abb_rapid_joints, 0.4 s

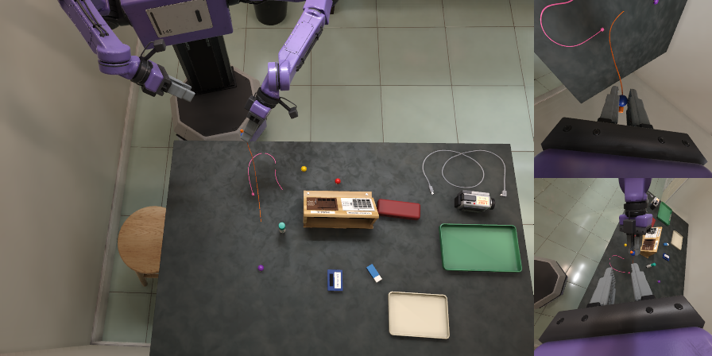R joints 166 7 26 85 46 -67 93, 516 12 403, 21 69 -70, 83 25 50, 30. L joints -55 128 -115 95 110 56 75, 609 151 255, 43 -57 -70, 65 -34 68, 18. Torso joints 661. Base. Camera 1164 179 1447, -32 0 -95, 18 98 -6
T_ROB_R: MoveAbsJ [166.0,6.8,25.9,85.4,45.5,-67.1,93.0], vmax, fine, tool0;
T_ROB_R: g_MoveTo 30.4;
T_ROB_L: MoveAbsJ [-55.3,128.2,-114.8,94.8,109.6,55.9,74.5], vmax, fine, tool0;
T_ROB_L: g_MoveTo 18.4;
Set_torso [660.5];
Set_base [0.0,0.0,0.0];

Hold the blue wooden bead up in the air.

T_ROB_R: MoveAbsJ [154.1,-1.7,28.0,64.3,46.4,-73.9,100.5], vmax, fine, tool0;
T_ROB_L: MoveAbsJ [-52.9,126.2,-111.5,95.3,114.2,53.4,93.7], vmax, fine, tool0;
T_ROB_L: g_MoveTo 10.5;
